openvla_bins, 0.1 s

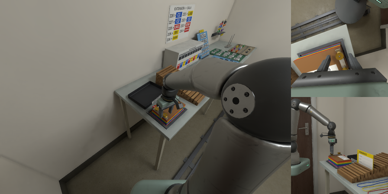R 118 96 639, 0 74 67, -87 33 -36, 58. Base. Head 0 42. Camera 588, 0 -74 -67

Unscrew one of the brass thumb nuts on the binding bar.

127 129 129 128 128 128 97 128 128 128 128 128
